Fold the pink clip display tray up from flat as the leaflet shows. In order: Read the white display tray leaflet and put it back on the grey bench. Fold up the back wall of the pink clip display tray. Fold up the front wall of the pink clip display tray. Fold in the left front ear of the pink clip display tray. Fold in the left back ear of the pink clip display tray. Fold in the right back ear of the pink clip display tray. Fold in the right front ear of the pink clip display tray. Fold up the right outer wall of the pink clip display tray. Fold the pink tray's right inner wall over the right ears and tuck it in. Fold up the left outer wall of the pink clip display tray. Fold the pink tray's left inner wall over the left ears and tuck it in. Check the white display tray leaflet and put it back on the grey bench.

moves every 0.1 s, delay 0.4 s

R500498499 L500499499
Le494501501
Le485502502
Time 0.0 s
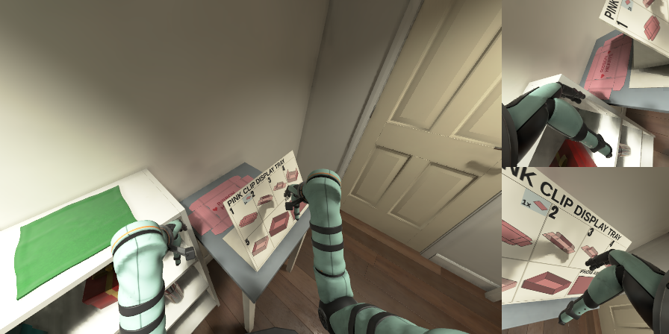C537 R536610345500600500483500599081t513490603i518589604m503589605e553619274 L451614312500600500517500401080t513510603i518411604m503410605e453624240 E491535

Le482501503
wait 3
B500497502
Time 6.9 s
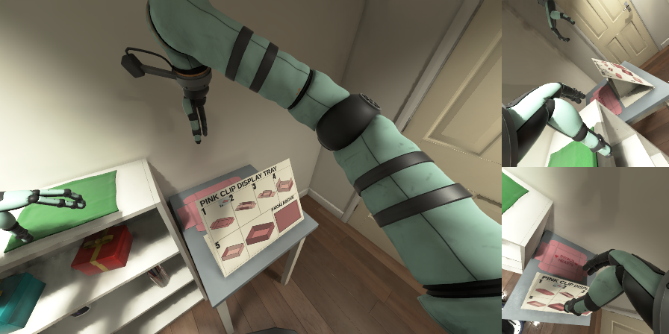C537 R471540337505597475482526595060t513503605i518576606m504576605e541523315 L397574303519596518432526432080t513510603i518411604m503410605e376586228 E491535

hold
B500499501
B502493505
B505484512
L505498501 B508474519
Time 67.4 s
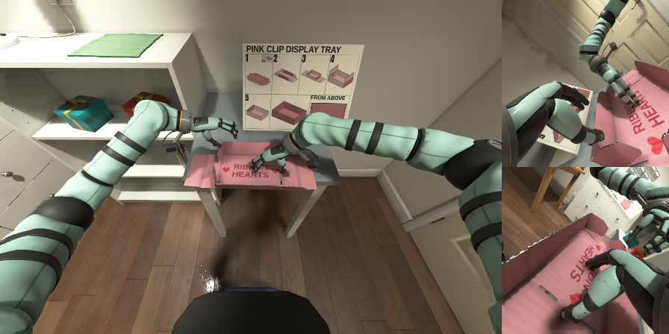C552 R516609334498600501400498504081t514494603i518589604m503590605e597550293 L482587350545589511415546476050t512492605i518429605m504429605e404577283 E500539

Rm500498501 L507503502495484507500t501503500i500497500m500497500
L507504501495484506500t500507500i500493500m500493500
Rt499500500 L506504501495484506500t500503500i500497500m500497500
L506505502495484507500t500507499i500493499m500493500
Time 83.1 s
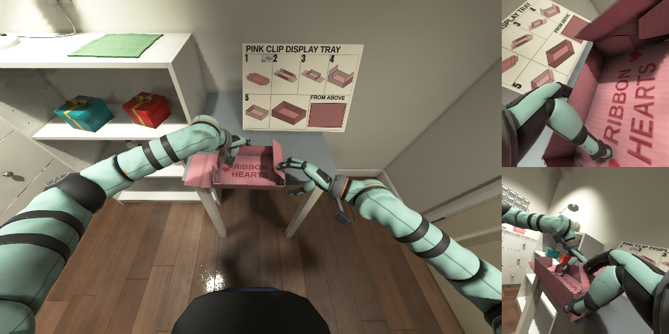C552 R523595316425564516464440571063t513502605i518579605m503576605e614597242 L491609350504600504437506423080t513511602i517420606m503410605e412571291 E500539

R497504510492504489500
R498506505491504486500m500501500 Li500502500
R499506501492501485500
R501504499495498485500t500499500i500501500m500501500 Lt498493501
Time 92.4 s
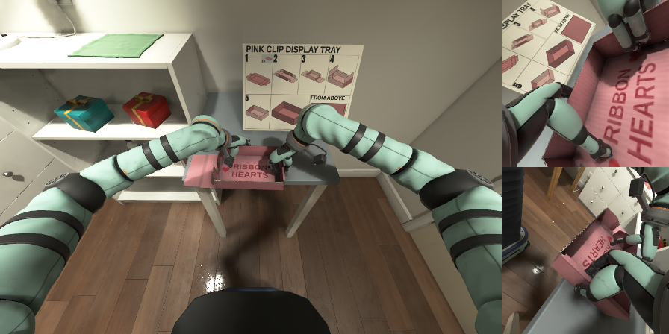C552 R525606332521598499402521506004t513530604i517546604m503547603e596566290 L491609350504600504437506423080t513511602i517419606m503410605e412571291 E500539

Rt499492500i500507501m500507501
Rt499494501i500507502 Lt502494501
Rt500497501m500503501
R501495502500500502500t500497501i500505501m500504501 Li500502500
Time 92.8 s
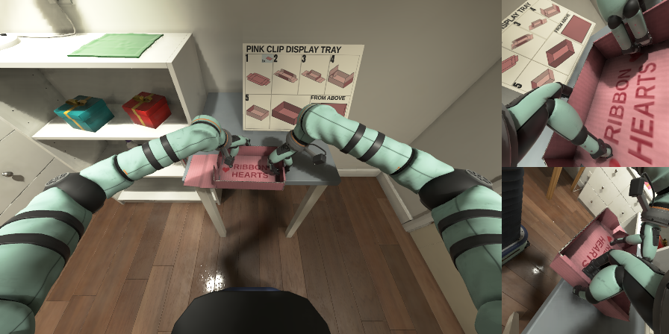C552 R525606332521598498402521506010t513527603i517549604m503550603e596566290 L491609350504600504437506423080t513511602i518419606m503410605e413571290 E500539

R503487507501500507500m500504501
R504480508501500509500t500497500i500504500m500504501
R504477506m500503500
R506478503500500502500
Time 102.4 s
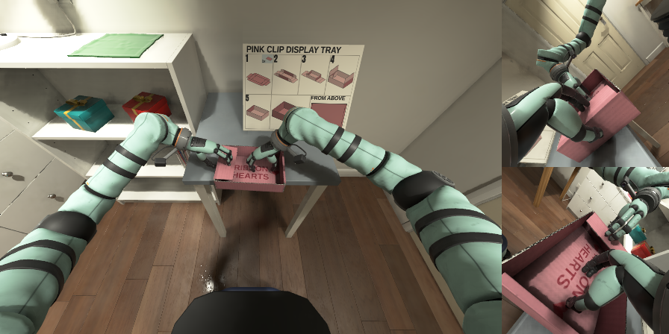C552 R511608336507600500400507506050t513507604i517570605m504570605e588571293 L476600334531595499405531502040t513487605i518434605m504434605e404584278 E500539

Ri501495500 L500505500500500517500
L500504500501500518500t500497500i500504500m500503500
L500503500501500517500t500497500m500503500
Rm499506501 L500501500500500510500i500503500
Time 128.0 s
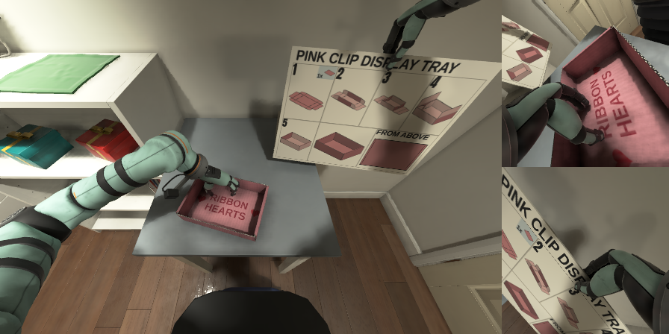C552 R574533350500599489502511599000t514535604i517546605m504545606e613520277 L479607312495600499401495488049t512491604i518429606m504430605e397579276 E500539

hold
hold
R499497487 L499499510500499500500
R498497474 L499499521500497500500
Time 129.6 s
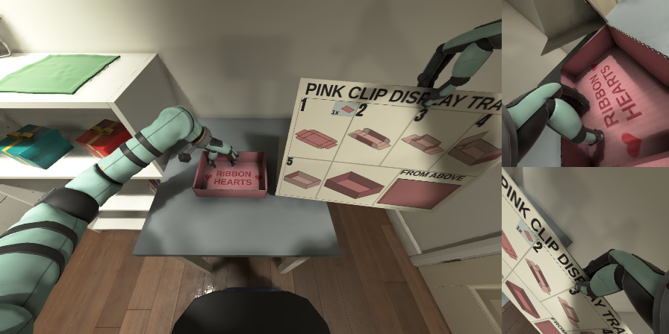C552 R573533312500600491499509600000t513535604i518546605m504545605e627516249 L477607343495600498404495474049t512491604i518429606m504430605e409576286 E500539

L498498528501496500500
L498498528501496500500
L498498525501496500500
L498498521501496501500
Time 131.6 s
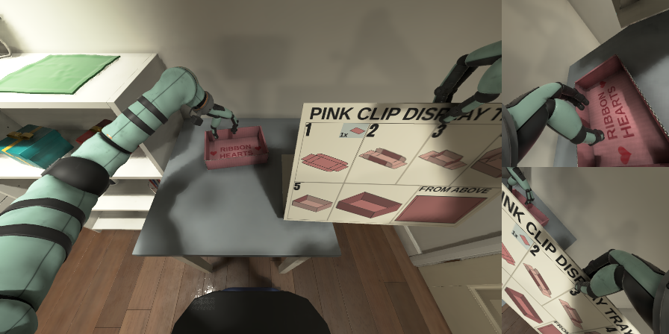C552 R573533305500599490498510599000t513535604i518546605m504545605e628515244 L478588358495600499415496448050t512492604i518429606m504429605e414563294 E500539

R458498493 L479485452504501496500t500503500i500498500m500498500
R456498492 L479485453504502497500
R456499492 L479485455504502497500t500503500i500497500m500497500e468497468
R457499493 L478486460503501496500
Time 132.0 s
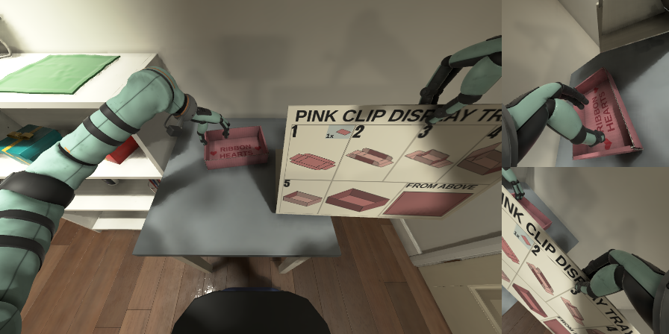C552 R563533304500599490498510599000t513535604i518546605m504545605e625514253 L471582341500600507414504449055t512494604i518427606m504427605e397564284 E500539

R457499493 L475488467502501496500t500502500i500497500m500497500
R457498493t501513495 L470488474501500497500t500503500i500497500m500497500
R457498493 L465488478500499497500
R458499493 L459487482499498496500t500505500i500496500m500495500e479492456
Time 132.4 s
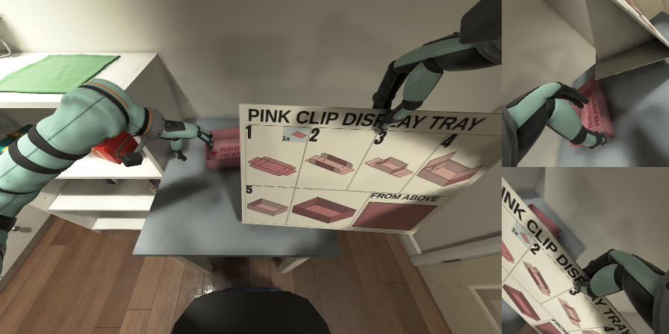C552 R544534301501599490499510599000t513535604i518546605m504545605e615508268 L462576322506599514414512451060t512497604i518424606m504424605e382562269 E500539

R459499493 L454486484499498495500t501503500i500497500m500497500e483497453
R462499494e464492518 L452486485499498495500t501506500i500494500m500494500e488502456
R465500495e466495516 L451486486499497496500t500503500i500497500m500497500e493507461
R468501497 L453487486499497496500t500506499i500495499m500494500e497510468
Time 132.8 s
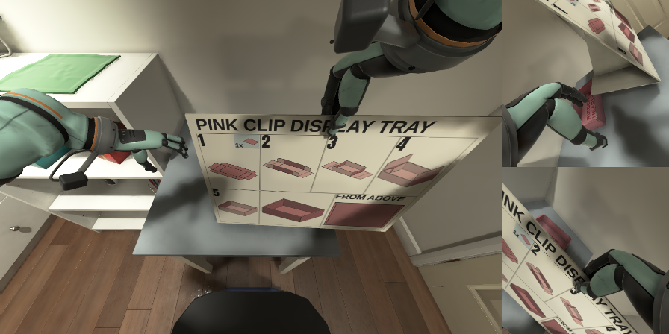C552 R525534298501599490499510599000t513535604i518546605m504545605e599500279 L447570312511598516415518450067t512500604i518421606m504421605e371557249 E500539

R471501498 L456487487499497497500t500503500i500498500m500497500e498509473
R472502498 L464490489499498498500t500505499i500496499m500495500
R473502499 L474492492499499498500
R479503499 L486495496499499499500
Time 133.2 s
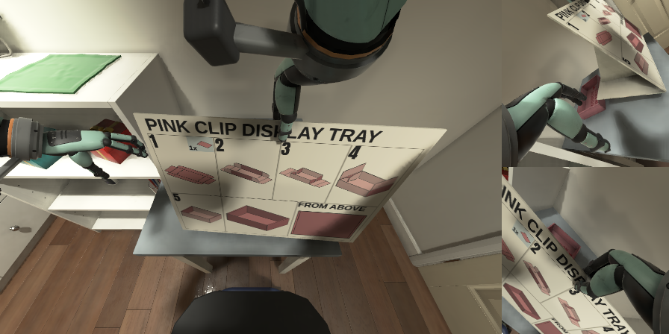C552 R508535297501599490499510599000t513535604i518546605m504545605e583496286 L427565306518597516419524447078t513506604i518415606m504415605e368561231 E500539

R486506499 L496497498
R494509502499500501500
R499510506
R501508513498500501500
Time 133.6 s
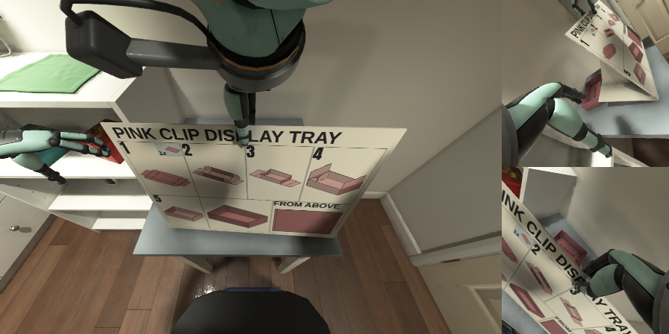C552 R497537297501599490499510599000t513535604i518546605m504545605e571495288 L415562302521597515421526444080t513510603i518412605m504411606e368562225 E500539

R501505518497500500500e501518511
R501503519497500500500
R501504519496500500500
R501504517496500500500
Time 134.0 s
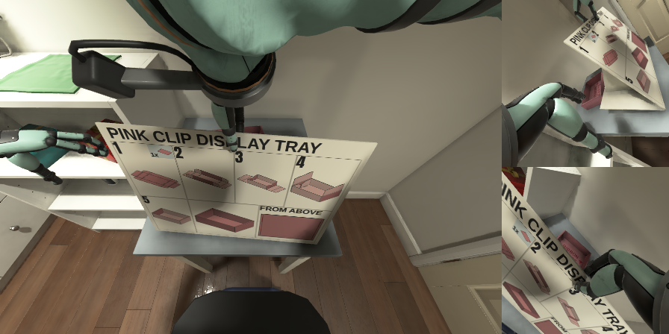C552 R494542300500599487499513599000t513535604i518546605m504545605e569499291 L415562302521597515421526444080t513511603i518411604m504411606e368562225 E500539

R501505515497500500500
R501505515497500500500
R501506515497500501500
R501506514497500501500
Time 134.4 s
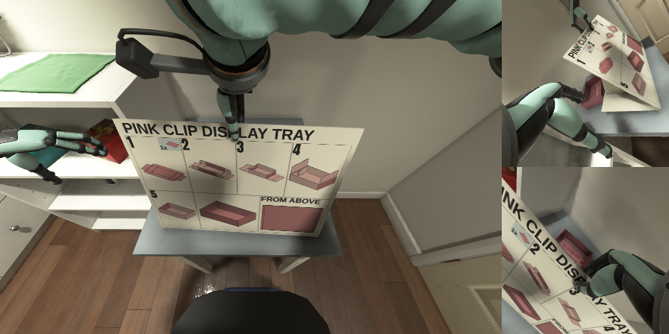C552 R494544308501598481499519598000t513535604i518546605m504545605e569505294 L415562302521597515421526444080t513511603i518411604m504411606e368562225 E500539

R501506513497500500500
R501503507
hold
hold
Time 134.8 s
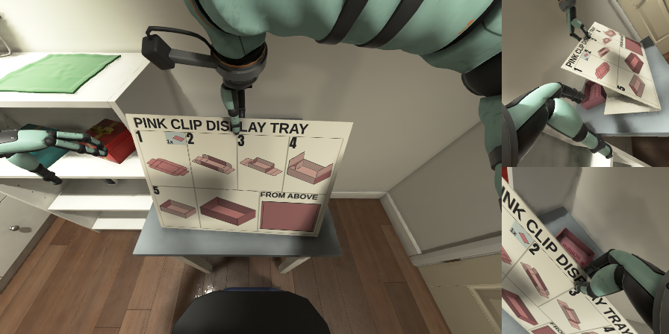C552 R494547316500597475498525597000t513535604i518546605m504545605e569510297 L415562302521597515421526444080t513511603i518411604m504411606e368562225 E500539

hold
hold
L502498499
hold
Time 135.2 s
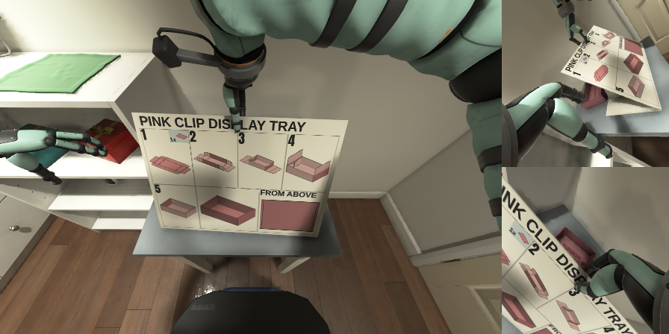C552 R494548318501597474498526597000t513535604i518546605m504545605e568511297 L415562302521597515421526444080t513511603i518411604m504411606e368562225 E500539

L502498499
hold
hold
R501500498t501510496i499494497m500496498
Rt500504499i500498499m500498499
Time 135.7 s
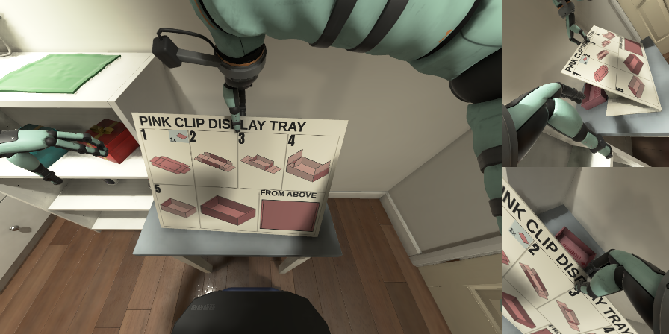C552 R494548318500597474498526597000t513535604i518546605m504545605e568511297 L415562302521597515421526444080t513511603i518411604m504411606e368562225 E500539

Rt500499500i500501500m500501500
Rt500498500i500501500m500501500
Rt500498500i500501500m500501500
Rt500497500i500502500m500502500
R501498499t500494500i500506500m500506500
Rt500488500i500513500m500513499
Rt500487500i499515499m500515498
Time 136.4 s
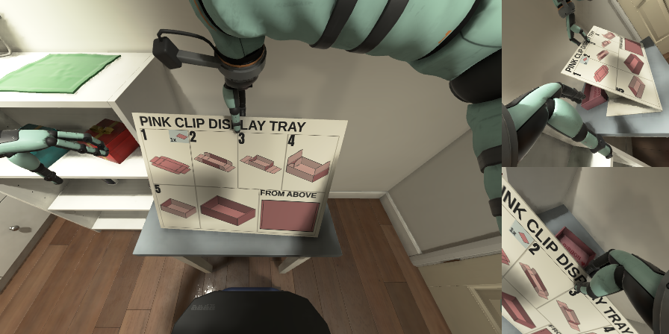C552 R494549318500597474498526597002t513533604i518548605m504547605e568512297 L415562302521597515421526444080t513511603i518411604m504411606e368562225 E500539

Ri499513499m500513498
Ri499503500m500504500
Ri500497501m500498501
R501497499t500495500i500499500m500500501e498505502
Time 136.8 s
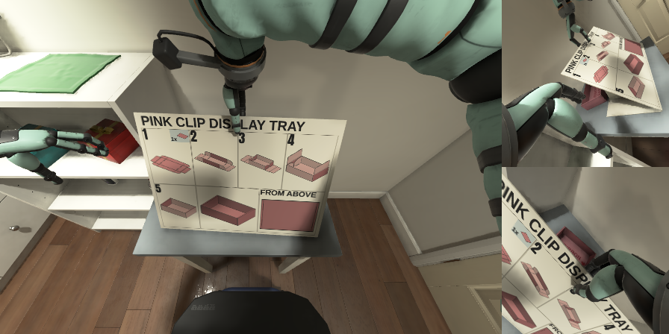C552 R494549318501597474498526597019t513525604i518557605m504556605e568512297 L415562302521597515421526444080t513511603i518411604m504411606e368562225 E500539

R501488501501500500500i500501500
R501478503503500500500
R501475502504500500500t500495500i500504500m500504500
R501478498504500500500t500497500m500503500
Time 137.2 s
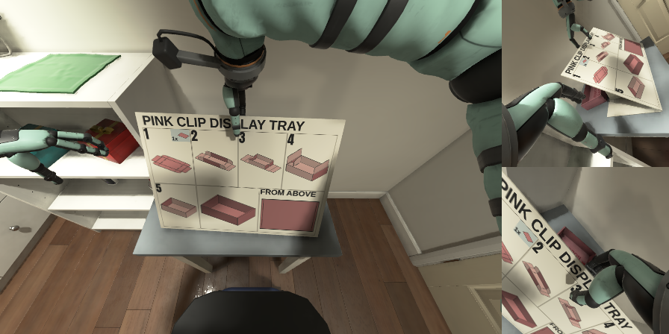C552 R494549318501597474498526597032t513518604i517563605m504563605e568512298 L415562302521597515421526444080t513511603i518411604m504411606e368562225 E500539

R501484488504500500500t500495500i500505500m500505500
R502488478505500500500t500498500i500502500m500502500
R502489469506500500500t500494500i500506500m500506500
R501489464506500500500t500498500i500502500m500502500e502483490
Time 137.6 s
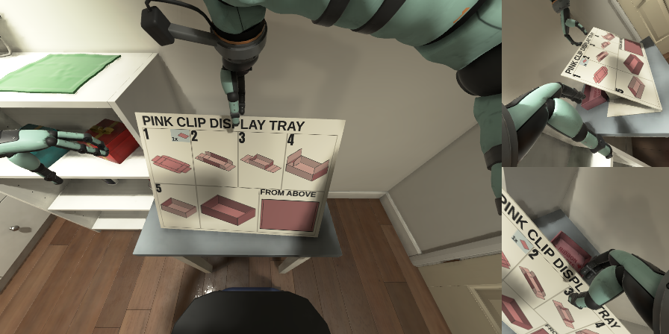C552 R494540319501598478498522598041t513513604i517566605m504566605e567507295 L415562302521597515421526444080t513511603i518411604m504411606e368562225 E500539

R501490466505500500500t500494500i500506500m500506500
R501492474503500500500t500495500
R501495486501500500500
hold
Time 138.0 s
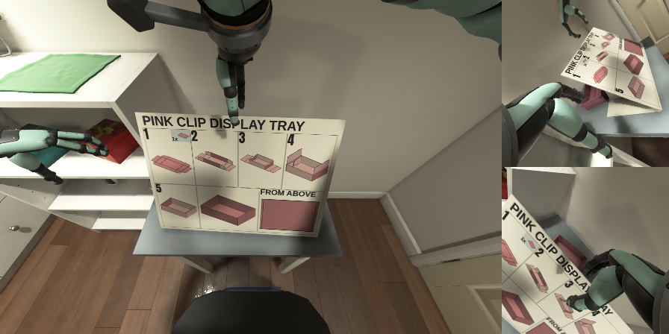C552 R494535309500599487498513599050t513508604i518571605m504571605e569499291 L415562302521597515421526444080t513511603i518411604m504411606e368562225 E500539

R501499499500500500500
hold
hold
hold
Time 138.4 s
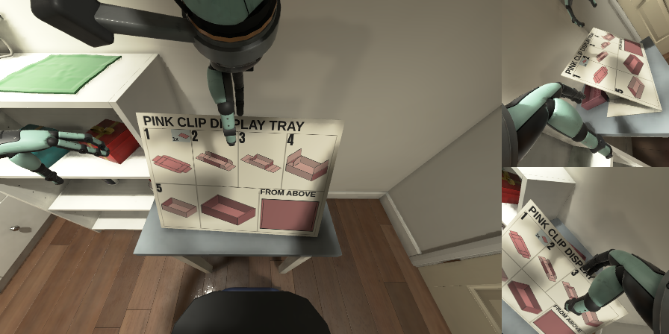C552 R494533300500600491498509600059t513503604i518575605m504575605e569495288 L415562303521597515421526444080t513511603i518411604m504411606e368562226 E500539

hold
hold
hold
hold
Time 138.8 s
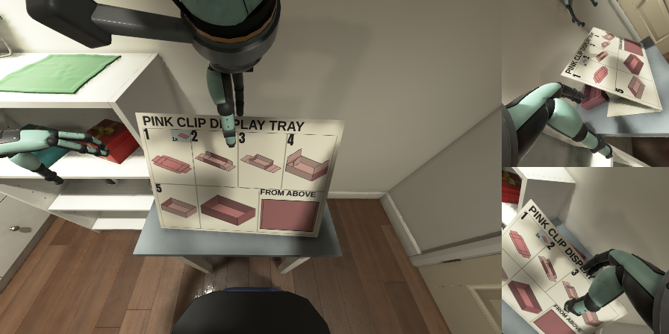C552 R494533300500600491498509600060t513503604i518575605m504576605e569495288 L415562303521597515421526444080t513511603i518411604m504411606e368562225 E500539

hold
hold
hold
hold
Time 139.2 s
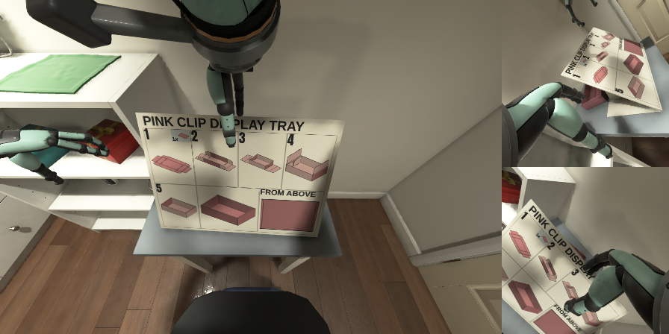C552 R494533300500600491498509600060t513503604i518575605m504576605e569495288 L415562303521597515421526444080t513511603i518411604m504411606e368562225 E500539

hold
hold
hold
hold
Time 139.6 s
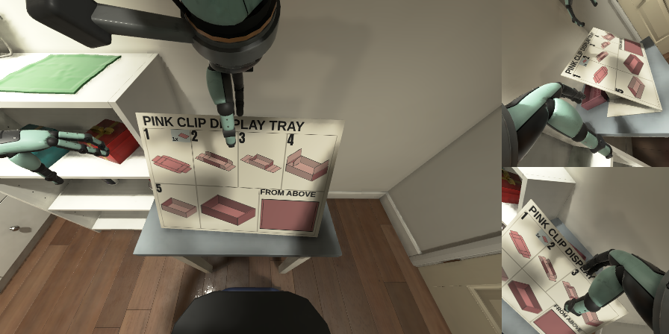C552 R494533300500600491498509600060t513503604i518575605m504576605e569495288 L415562303521597515421526444080t513511603i518411604m504411606e368562225 E500539

done
